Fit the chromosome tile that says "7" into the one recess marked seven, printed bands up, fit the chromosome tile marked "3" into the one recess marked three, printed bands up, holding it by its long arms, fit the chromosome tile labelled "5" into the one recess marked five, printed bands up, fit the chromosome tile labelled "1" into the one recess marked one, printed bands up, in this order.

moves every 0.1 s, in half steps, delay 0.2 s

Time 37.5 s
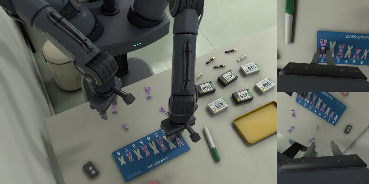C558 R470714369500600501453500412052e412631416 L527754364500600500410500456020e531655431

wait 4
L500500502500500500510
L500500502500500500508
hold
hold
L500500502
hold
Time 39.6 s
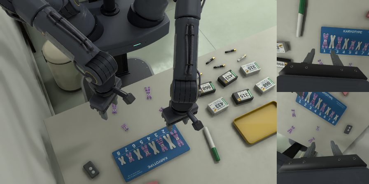C558 R470714369500600501453500412052e412630416 L528737371500600500410500456068e533641440

L506478550502500500536
L503492530
L503498514
hold
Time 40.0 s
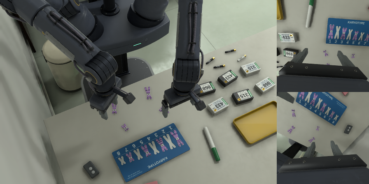C558 R470714369500600501453500412052e412631416 L529731381500600500410500456110e534633448

hold
hold
hold
hold
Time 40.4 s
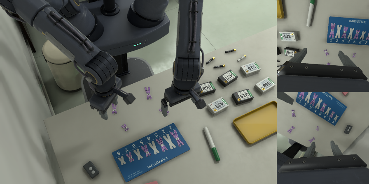C558 R470714369500600501453500412052e412631416 L529731381500600501410500456110e535633448

hold
hold
hold
hold
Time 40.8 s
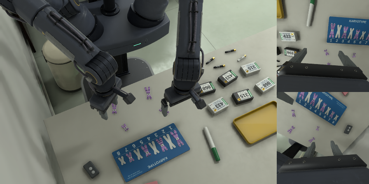C558 R470714369500600501453500412052e412630416 L529731381500600501410500456110e535633448

hold
hold
hold
hold
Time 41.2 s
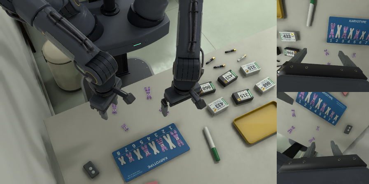C558 R470714369500600501453500412052e412630416 L529731381500600501410500456110e535633448

done
